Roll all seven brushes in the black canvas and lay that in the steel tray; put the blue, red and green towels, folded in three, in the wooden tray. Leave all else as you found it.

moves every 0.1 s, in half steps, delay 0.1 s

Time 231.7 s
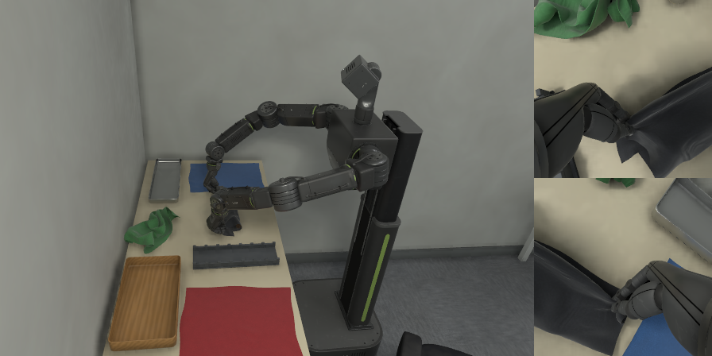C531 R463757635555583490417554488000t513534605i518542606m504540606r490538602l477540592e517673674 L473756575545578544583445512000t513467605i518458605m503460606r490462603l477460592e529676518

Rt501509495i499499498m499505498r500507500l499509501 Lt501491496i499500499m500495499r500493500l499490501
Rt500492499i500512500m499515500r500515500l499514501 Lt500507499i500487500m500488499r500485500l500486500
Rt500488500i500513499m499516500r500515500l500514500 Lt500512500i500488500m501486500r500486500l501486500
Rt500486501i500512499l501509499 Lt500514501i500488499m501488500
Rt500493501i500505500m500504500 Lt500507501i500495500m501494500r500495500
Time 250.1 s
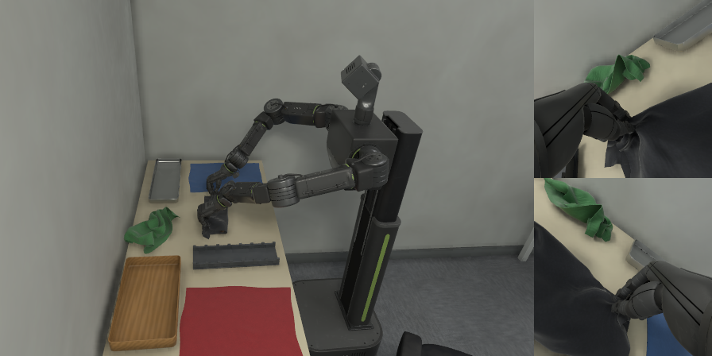C531 R458754627494599486401493493000t513533605i518543606m502539606r489538602l477539592e525675687 L456753579491598517599507514000t513465605i518456606m503460607r490461602l477460592e528677524

hold
R513494500 L513494498
R522488500499500497500 L522490498499500497500
R529484501 L528486499
R530482502 L530484500
R532482503501500498500 L530482498501500498500e499482484
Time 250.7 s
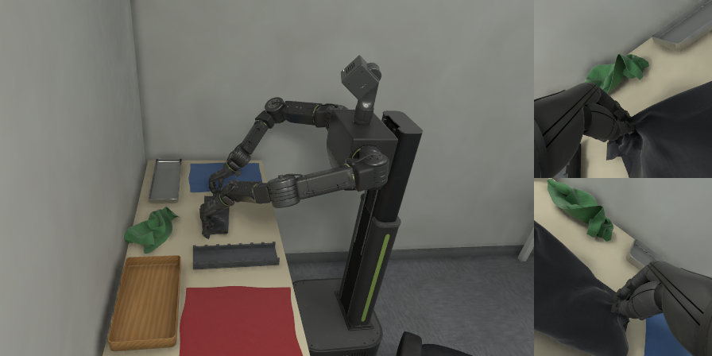C531 R462752627495599485400494493000t513533605i518543606m502539606r489538602l477539592e526674689 L459752579492598516599506514000t513465605i518456606m503460607r490461602l477460592e528676522

R532482503502500496500 L530484498502500496500
R532484503500500496500e507484513 L532486499
R534486504 L531488501500500496500
R535488502500502496500 L533490502
R537492503 L533492502500500496500
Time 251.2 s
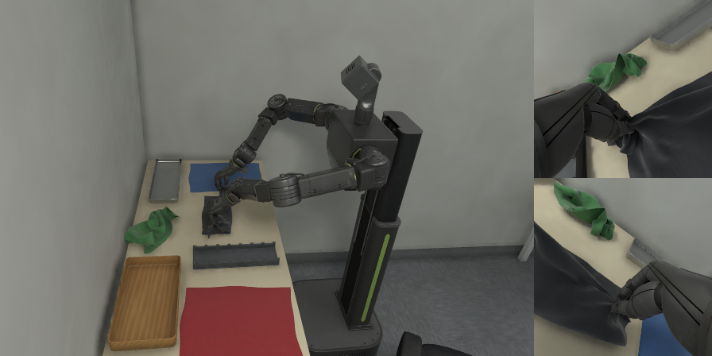C531 R469749628497599486400496493000t513533605i518543606m502539606r489538602l477539592e529671693 L465749579494598517599504514000t513465605i518456606m503460607r490461602l477460592e529672518

R535494502 L533494502
R535494502501502498500 L533496502
R535496502502504496500 L533498502501500498500
R537496503500504496500 L535498502502500496500
R536496501 L533498502
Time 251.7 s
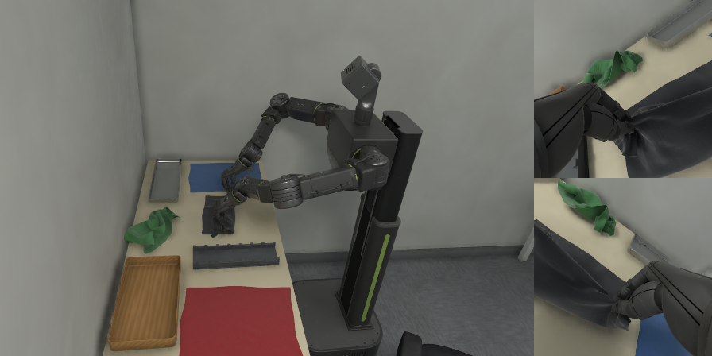C531 R476748629499599486400498495000t513533605i518543606m502539606r489538602l477539592e532671696 L472748580496598517599502514000t513465605i518456606m503460607r490461602l477460592e529672515

R531496501499502497500 L529500501500500496500e501492494
R521498500 L520500501
hold
hold
hold
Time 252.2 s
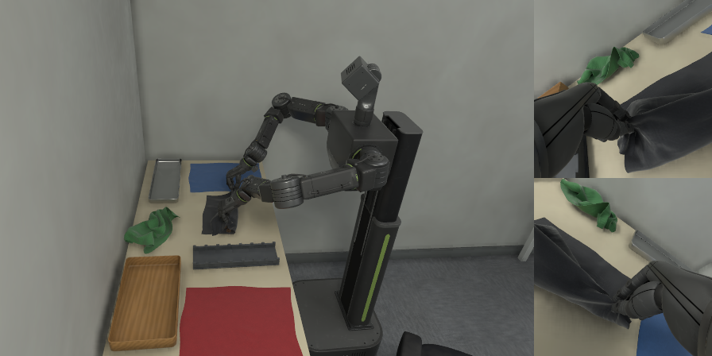C531 R481748630500599486400500497000t513533605i518543606m502539606r489538602l477539592e534671699 L477748580498598517599500514000t513465605i518456606m503460607r490461602l477460592e530671514

hold
L505502498501502498500
L507506499500504496500
L509510500501504494500
R503498499 L509510500502504492500
L509510500502504492500
L509510500500504491500
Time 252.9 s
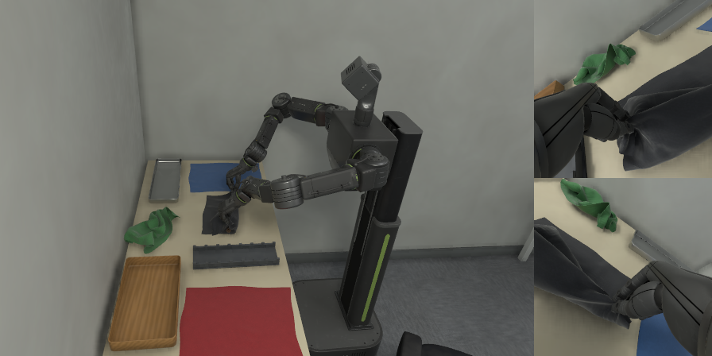C531 R481748630500599486400500496000t513533605i518543606m502539606r489538602l477539592e534671699 L478750581502598518599496512000t513465605i518456606m503460607r490461602l477460592e530671514

L511510501500504491500
L509508500500504491500
hold
hold
L503500499
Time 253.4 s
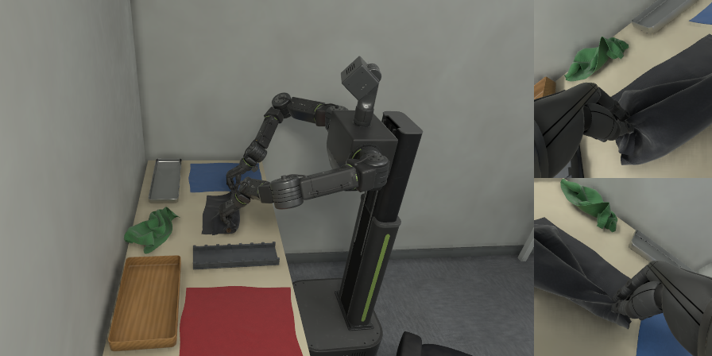C531 R481748630500599486400500496000t513533605i518543606m502539606r489538602l477539592e534671699 L480752581509598518599490509000t513464605i518455606m503460607r490461602l477460592e530671515

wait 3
Lt503470484
Lt502479490i498513495m501504496r500496500l499496500
Lt500497497i499497500m500492500r500490501l499491501
Lt500510500i500491499m500487499r500488500l499487500
Lt500512500i501489499m500486500r500488500l501488500
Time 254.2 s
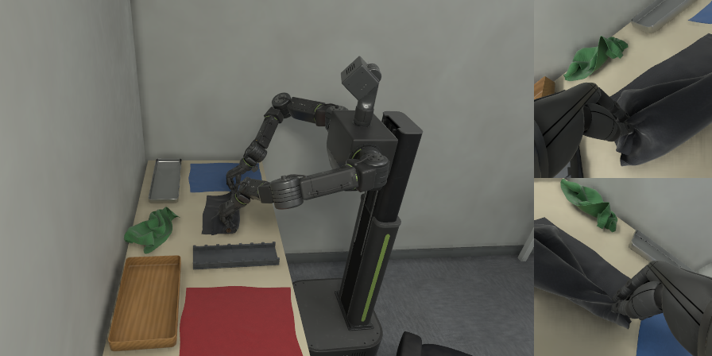C531 R481748630500599486400500496000t513533605i518543606m502539606r489538602l477539592e534671699 L480752581509598518599489509000t512465604i517454606m503456606r489455603l476454592e530672515

Lt500512501i501490498m500491499r500492499
Lt500506500i500495499l501495500
Lt500501500i500499500m500500499
hold
Li500501500
Li500501500
hold
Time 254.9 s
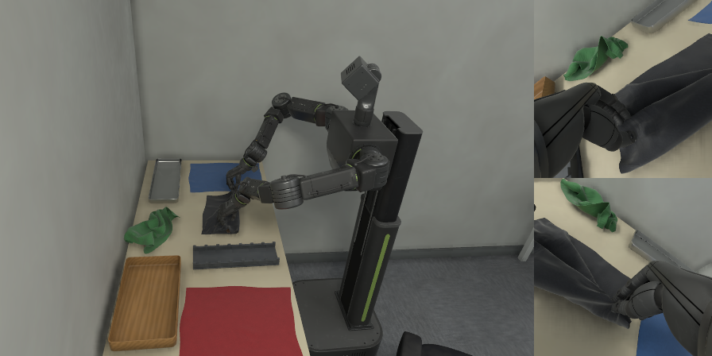C531 R481748630500599486400500496000t513533605i518543606m502539606r489538602l477539592e534671699 L480752581509598518599489509018t513476605i518445605m503445605r489445602l477443592e530672515

hold
L501484498501502498500t500506500i500494500m500494500r500494500l500494500
L498468499501506494500
L496456500501510489500
L493454501500512487500e495460504
L487462502500512487500
L482472504500514487500
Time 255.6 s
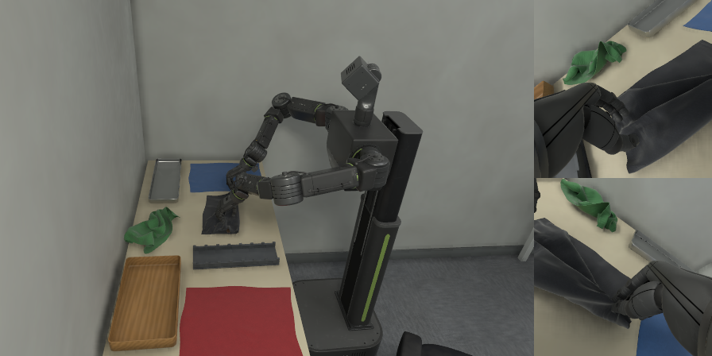C531 R481748630500599486400500496000t513533605i518543606m502539606r489538602l477539592e534671699 L479746581515597518599484504029t512482605i518439605m503440605r489439602l477437592e529667514

L482484504501512489500
L485490503500512491500
L492494503
hold
L501498498
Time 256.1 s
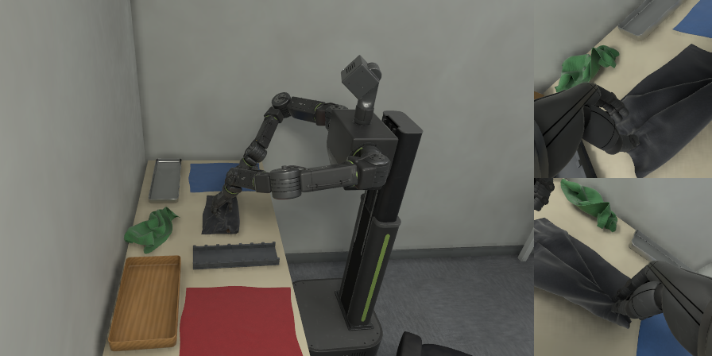C531 R481748630500599486400500496000t513533605i518543606m502539606r489538602l477539592e534671698 L475742582525596516597476495030t512482604i518439605m503440605r489439602l477437592e528664517

hold
hold
L496502503499504497500t500506500i500494500m500494500r500494500l500494500
L489506508499508493500t500511500i500489500m500489500r500489500l500489500
L482510513498510490500t500516500i500485500m500484500r500485500l500488499
L480512517499512488500t500518500i500483500m500483500r500484500l501489497
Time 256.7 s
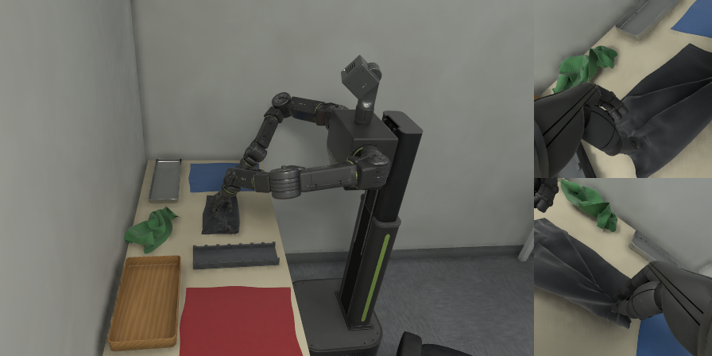C531 R481748630500599486400500496000t513533605i518543606m502539606r489538602l477539592e534671698 L474743583527595515596474493040t512487605i518434605m503434605r489434602l477431593e528665519

L482516518501514489500t500518499i500484500m500482500r500485500l500488495
L484522517500512491500t500513498m500487500r500487500l500491496
L490526511500508496500i500494499l499493497
L495528504499504497500r500496500l499495498
L500526500
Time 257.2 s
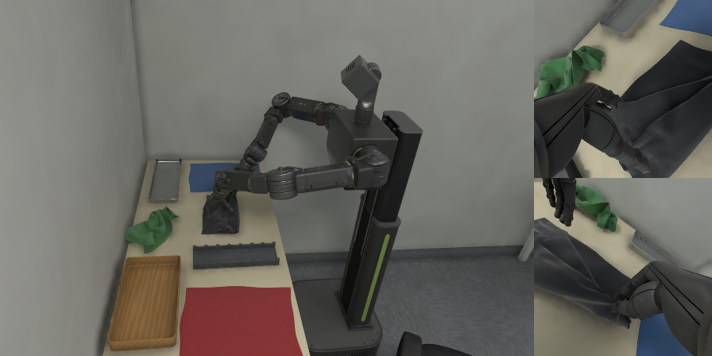C531 R481748630500599486400500496000t513533605i518543606m502539606r489538602l477539592e534671698 L470747586535593512593466485081t512510603i518412605m503411605r489411602l477415587e527671527

L503524499l500498499
L504524500
L504524500
L503522499
L503520499
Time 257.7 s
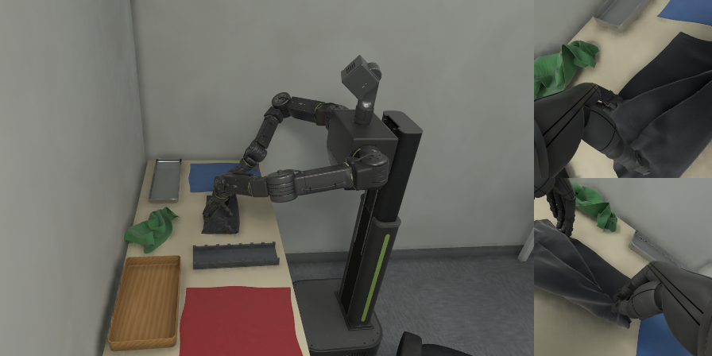C531 R481748630500599486400500496000t513533605i518543606m502539606r489538602l477539592e534671698 L470753587536593512593466484081t512511603i518411604m503410605r489410602l476412586e527676529

Le500506509
hold
hold
hold
L504498497
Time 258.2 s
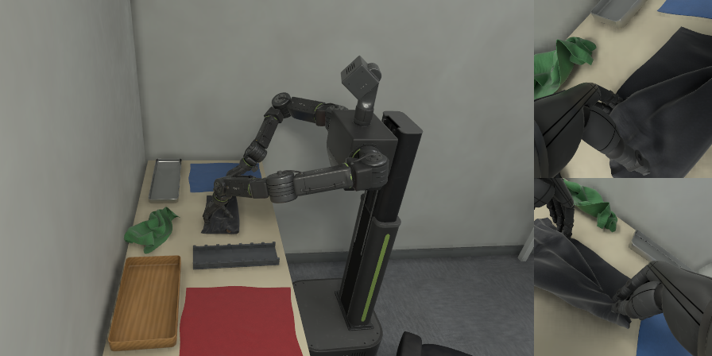C531 R481748630500599486400500496000t513533605i518543606m502539606r489538602l477539592e534671698 L470756587536593512593466484081t512511603i518411604m503410605r489410602l476412586e527677531

L505498498
R507500499 L512498499
R513502500 L520496501500498500500
R520504501 L526494502500496500500
R524506501 L531494501500494500500
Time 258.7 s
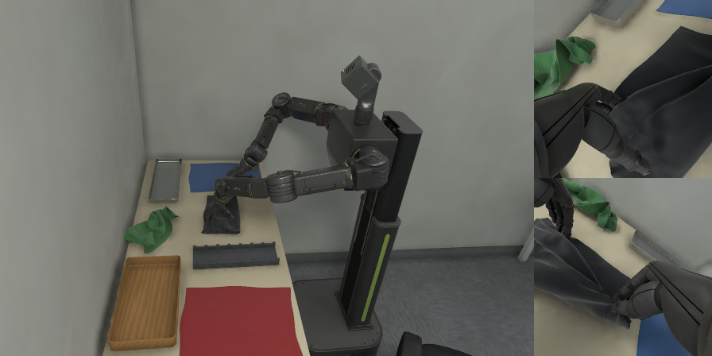C531 R482748630500599486400500496000t513533605i518543606m502539606r489538602l477539592e534671699 L471756587536593512593466484081t512511603i518411604m503410605r489410602l476412586e527676530

R524508501 L534496500
R526510502 L534498500500496500500
R524510501 L534498500501496498500
R526510502 L533498502501496498500e501488489
R524510501 L531500501500496500500e499488493
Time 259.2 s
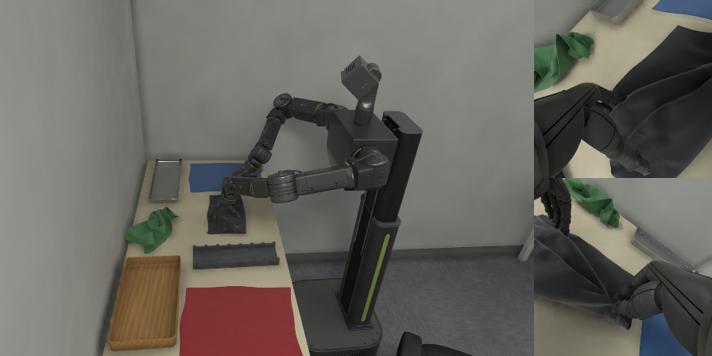C531 R487750631500599486400500497000t513533605i518543606m502539606r489538602l477539592e536673700 L478755588535593513593466488081t512511603i518411604m503410605r489410602l476412586e527674525

R522508500 L530500500500496500500
R515504501 L521498500
L512498499
hold
hold
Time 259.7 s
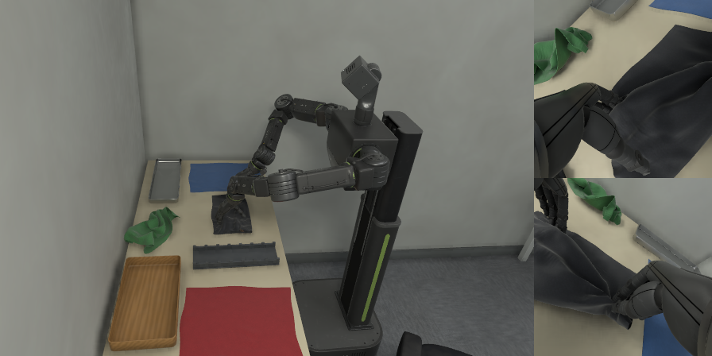C531 R490752631500599486400500497000t513533605i518543606m502539606r489538602l477539592e538674701 L483755588535593514593466490081t512511603i518411604m503410605r489410602l476412586e527671523

hold
hold
hold
hold
R510504498
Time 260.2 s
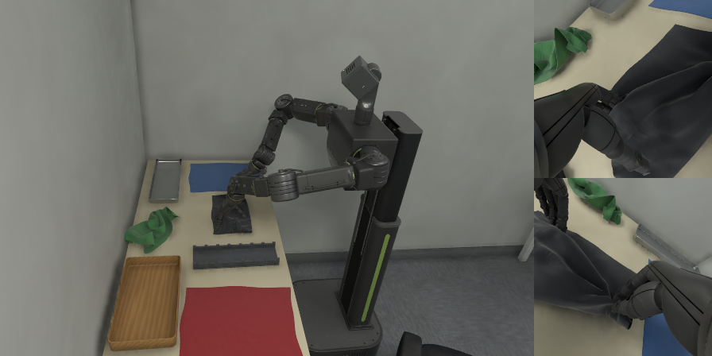C531 R490752631500599486400500496000t513533605i518543606m502539606r489538602l477539592e538674701 L483755588535592514593466490081t512511603i518411604m503410605r489410602l476412586e527671524

R516510499e498500499
R522514500
R524514501
R524514501
R521512502
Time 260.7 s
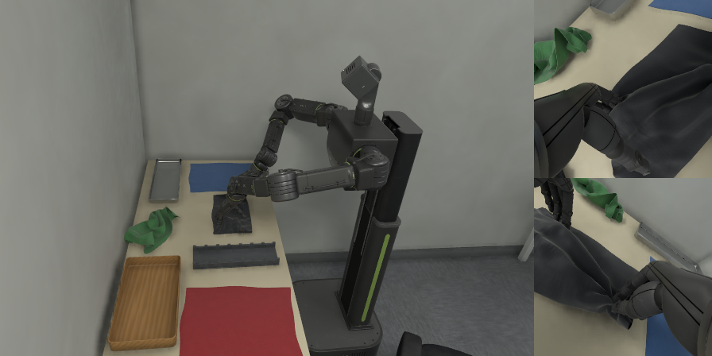C531 R493754631500599486400500496000t513533605i518543606m502539606r489538602l477539592e538674702 L483755588535592514593466490081t512511603i518411604m503410605r489410602l476412586e527671524

R515508501
hold
hold
hold
R501498498t504532483m502491495l500501500
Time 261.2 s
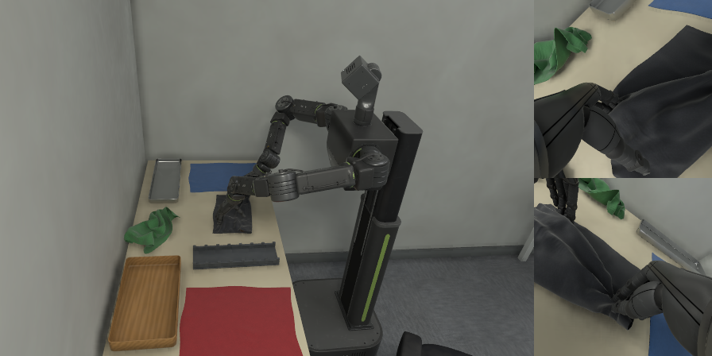C531 R496756632500599486400500496000t513533605i518543606m502539606r489538602l477539592e539675702 L483755588535592514593466490081t512511603i518411604m503410605r489410602l476412586e527671524

Rt503523489i498488495m501497497r500505501l499503500
Rt501505497i499503500m500508499r499512501l498512501
Rt500491499i500513500m500514500r499515501l499515500
Rt500487500i502511499m501514500r500510500l500512500
Ri501510499m501510500r501508499
